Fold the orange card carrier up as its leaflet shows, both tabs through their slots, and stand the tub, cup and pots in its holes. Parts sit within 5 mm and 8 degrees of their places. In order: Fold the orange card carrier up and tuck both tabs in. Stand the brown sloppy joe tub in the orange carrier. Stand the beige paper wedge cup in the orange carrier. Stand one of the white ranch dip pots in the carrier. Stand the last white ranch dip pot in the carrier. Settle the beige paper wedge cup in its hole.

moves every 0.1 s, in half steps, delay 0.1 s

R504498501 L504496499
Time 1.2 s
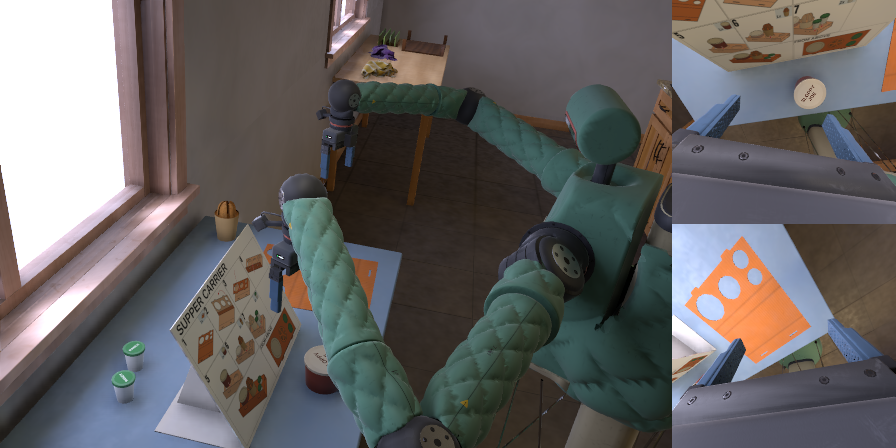C528 R517672651500600500558500582110e622636720 L496677501500600500557500582110e544661391

R504492499 L502492502
R502480500e491488494 L502480502e495480505
R502464500e491472494 L502464502e495464505
R504450501e491462496 L504450499e493454506
R504446501e491458496 L504444499e491450506
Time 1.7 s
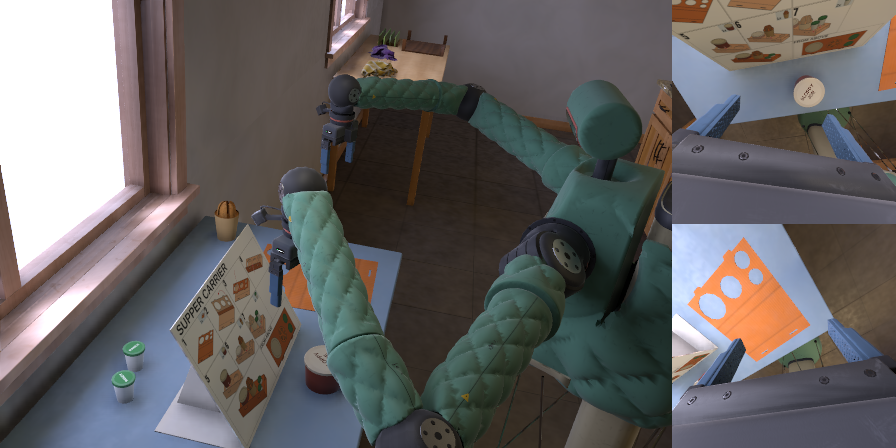C528 R517668651501600500558500582110e622632720 L496672501500600500557500582110e544658391

R504448501e489458494 L504446501e493448506
R502450500e489458494 L504450501e493446504
R502454500e489462494 L502454502e495450503
R502456500e491462496 L502456500e495452503
R504456501e491462496 L502452500e493452504
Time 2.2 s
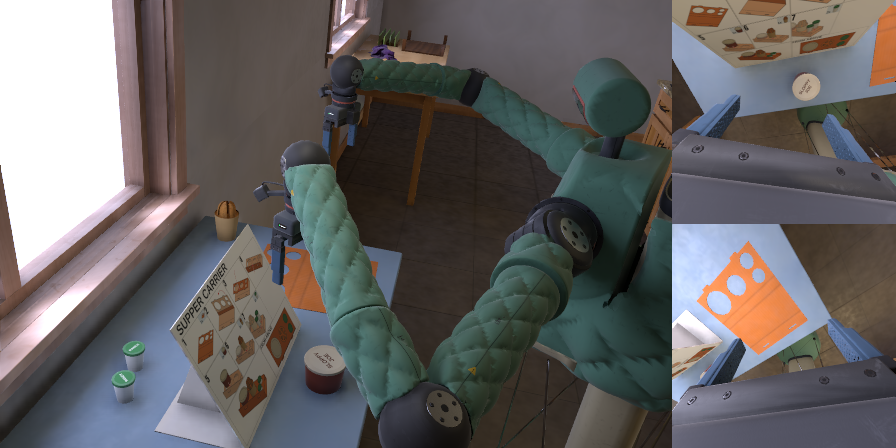C528 R517655651501600500558500582110e622620720 L496660501500600500557500582110e544646392

R504456501e491462496 L504454501e493452504
R504458501e491464496 L504458501e495452503
R504468499e489470496 L504470501e496456503
L504484499
hold
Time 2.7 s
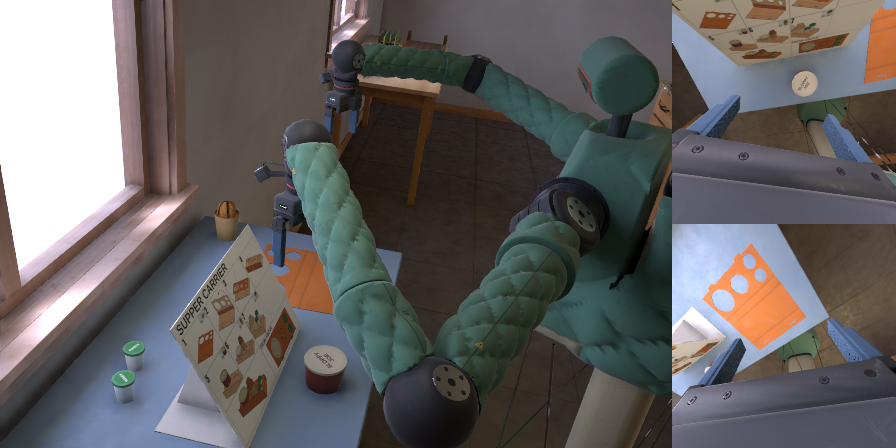C528 R517646651501600500558500582110e622610720 L496650501500600500557500582110e544636391

hold
hold
hold
hold
L504496501 B503494500
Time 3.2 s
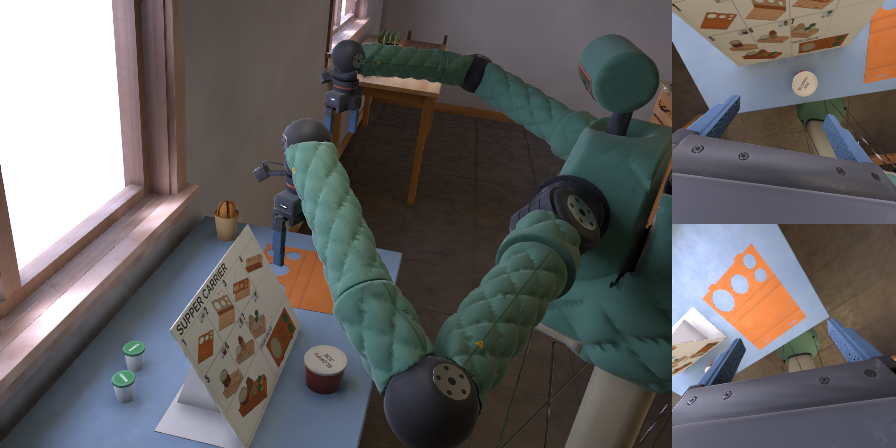C528 R517646651501600500558500582110e622609720 L496650501500600500557500582110e544635391

B508484500
B514472500
B518462500
B523452500
B526447500
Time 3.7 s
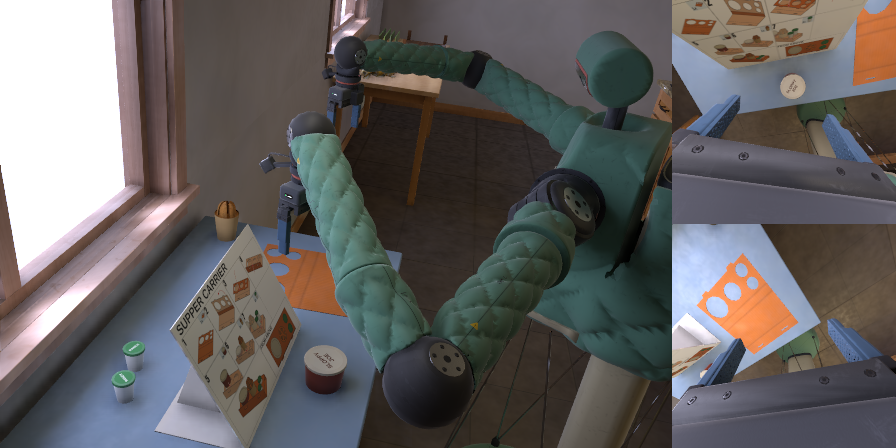C528 R519646665501600500558499582110e625610732 L498651515500600500557500582110e545634403

B529441500
B530438500
B530439499
B528443499
B526448499
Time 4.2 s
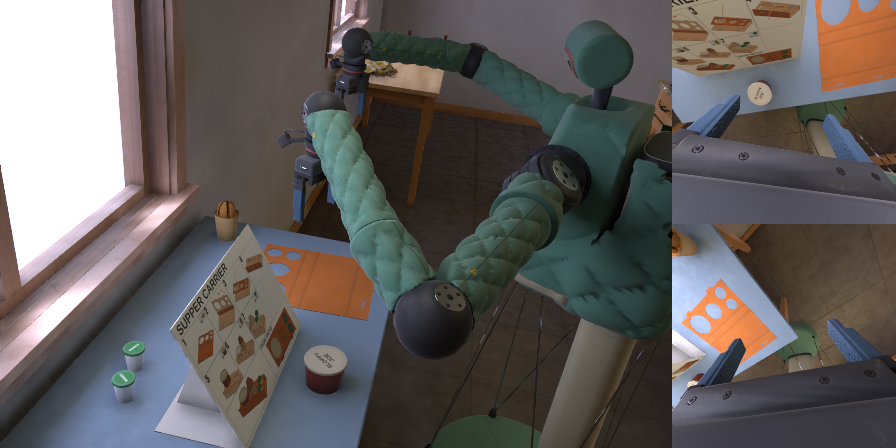C528 R525646698501600500558500582110e629609764 L503650548500600500558500582110e551635435

B522456499
B517465499
B511478500
B505490500
hold
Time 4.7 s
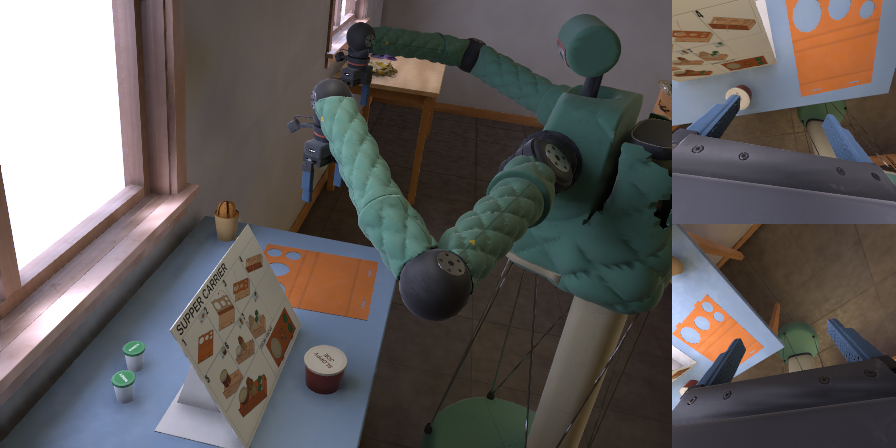C528 R528646719500600500558500582110e632609786 L507650568500600500558500582110e555636457

hold
hold
hold
hold
hold
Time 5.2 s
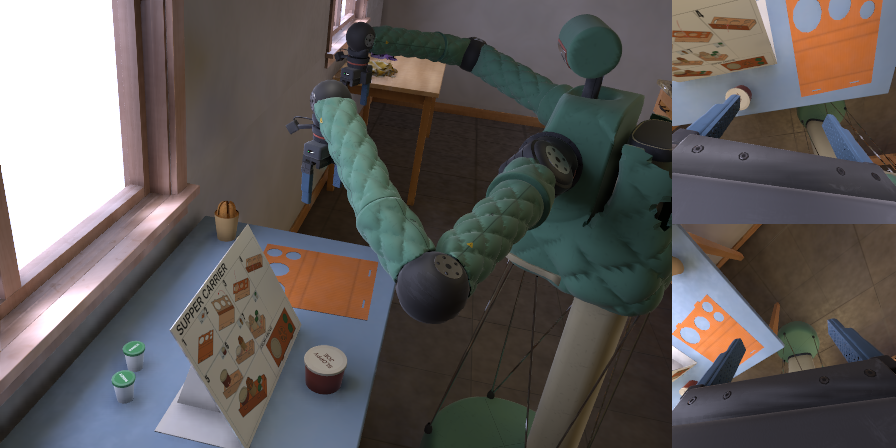C528 R528646718501600500558499582110e633609787 L506651567500600500558500582110e554635458

hold
hold
hold
hold
R508516482500498502480 L492516520500496502462
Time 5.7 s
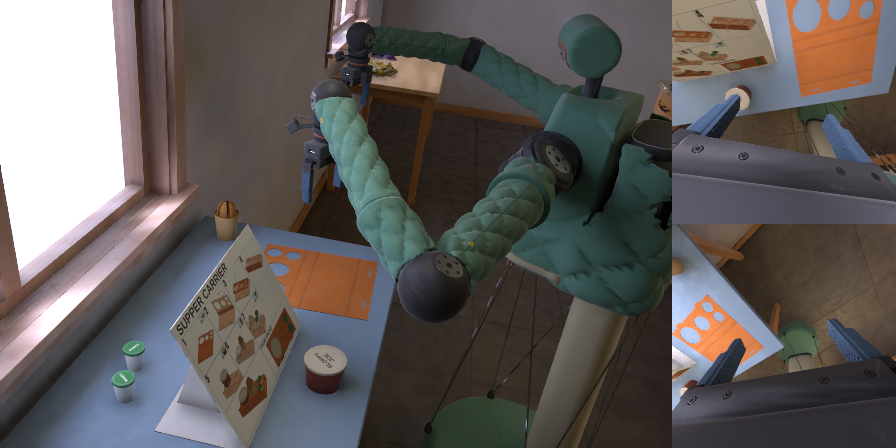C528 R528646718501600500558499582110e633609787 L506650567500600500558500582110e554635458

R514534458501494506500 L478538539501492506500e472488520
R517554435504490509500 L462560555504488507500
R520564420504490511500 L454572563504486509500
R522568412504490509500 L453578567504484509500
R524570409504488509500 L452580571504484511500e446452546
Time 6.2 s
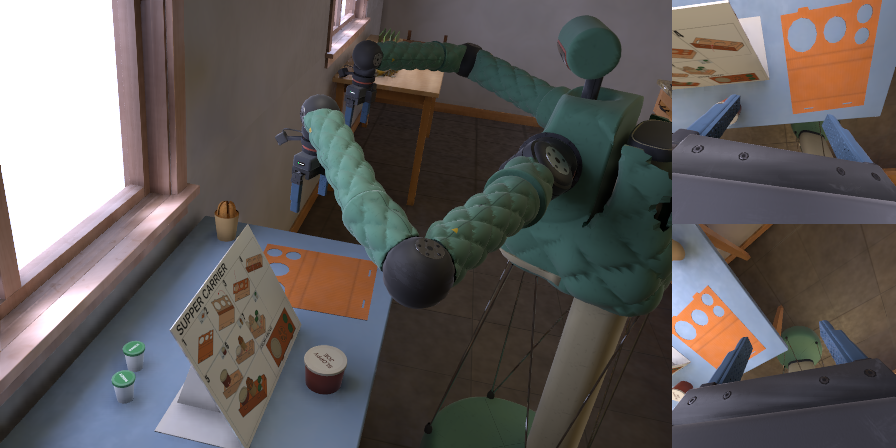C528 R531658704494600503552501585090e630614786 L498664579495600501550501587110e548632462

R524568411504488511500e472522485 L452580571506484511500e441440551
R525568413504488511500e458532474 L452578571506484511500e439432558
R525568413504488511500e451540469 L450580574507484513500e435424569
R522570410504488511500 L446584575505484513500e427418583
R520568412504488511500 L450578572504484511500e429416591
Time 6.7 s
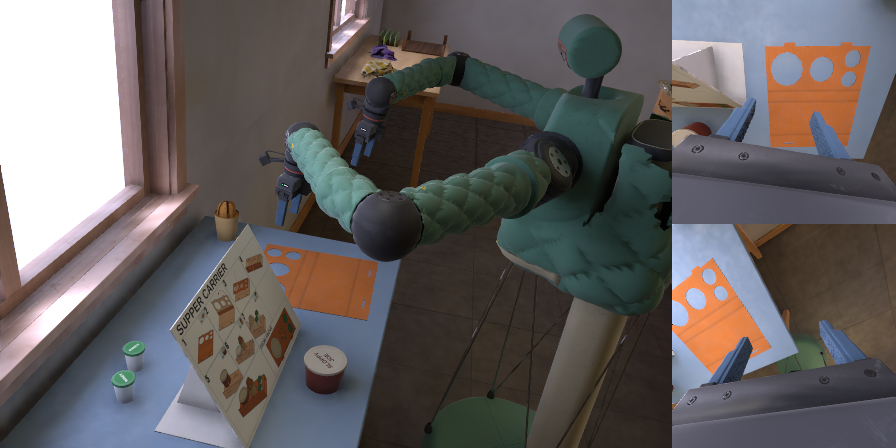C528 R536677681485599506543501590090e620621780 L485685597487599504537501593072e534618474

R524570409504488511500 L450580572506484511500e426414607
R524570411504488511500 L451578569506484511500e427414621
R524568409504488511500 L451578569506484511500e427430632
R522568410504488511500 L453578569504484511500e430442641
R522570412504488509500 L454580565504484511500e435464640
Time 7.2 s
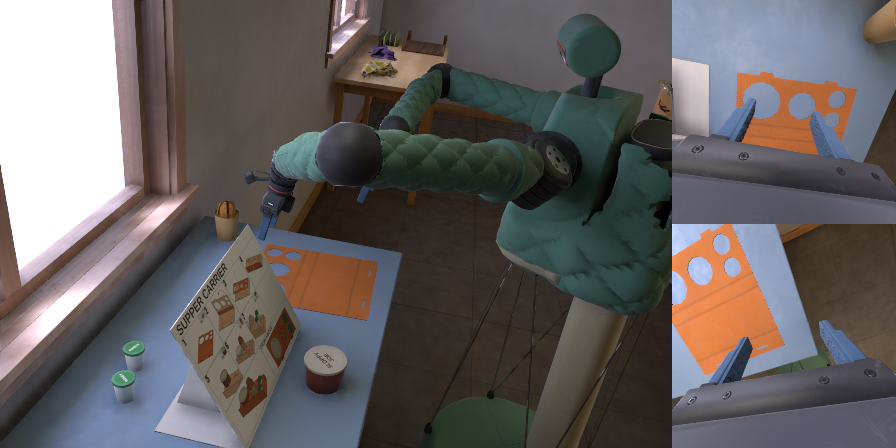C528 R541695658474596508533501594090e607630770 L471706615477597505524500597072e518597500

R524570411504488511500 L461576557504486509500e443470639
R524568411502488512500 L473568545506488507500e455472628
R524568411502488512500 L483554528506490507500e467476607
R523570415504490509500 L494542511503494505500e477496574
R518566431504490509500 L502522502e485512536
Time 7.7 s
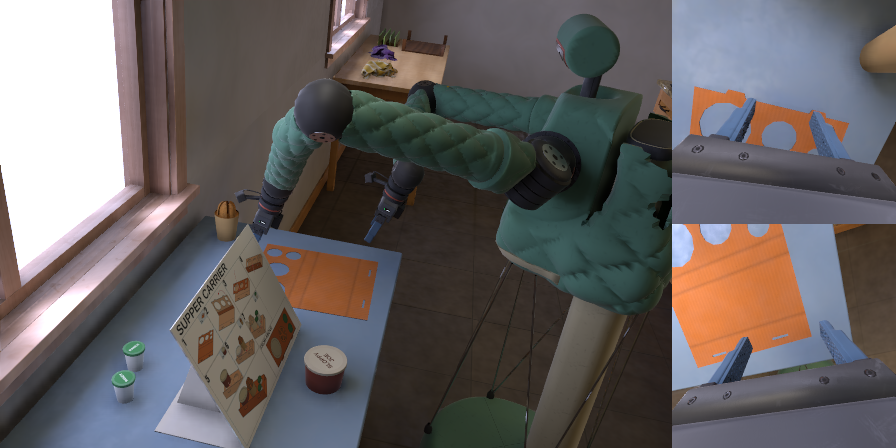C528 R546714636465593509523500597090e593641753 L462725626471595505512499599072e506588530

R515562444504490509500 L504506499500498502500
R508552468
R506542489501496504500
R502522502
R502506502500498502500
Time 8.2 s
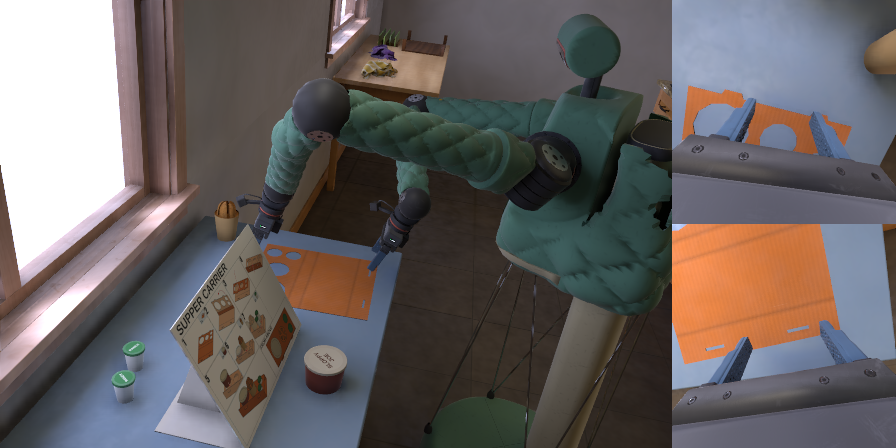C528 R548728626459591509518498598090e586651742 L462727626470595505511498599072e505588533

hold
hold
hold
hold
R505496503 L504494501
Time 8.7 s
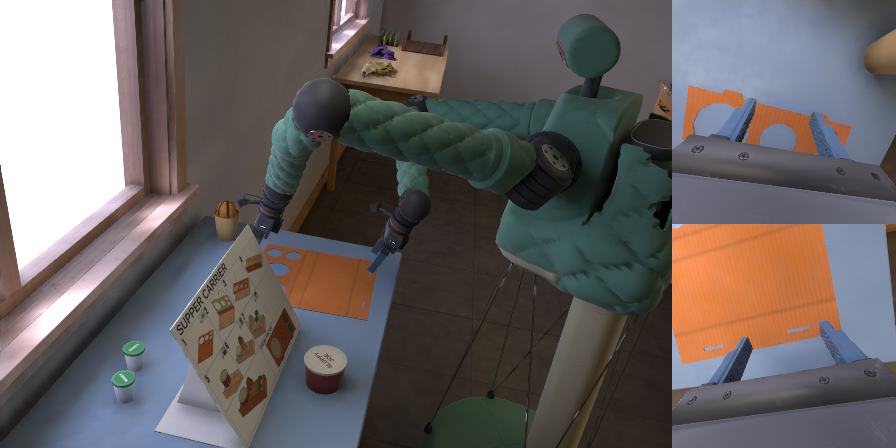C528 R548729626459591509517498599090e586651742 L462727626470595505511498599072e505588533

R505494503 L504492501
hold
hold
hold
R502514500 L498518500
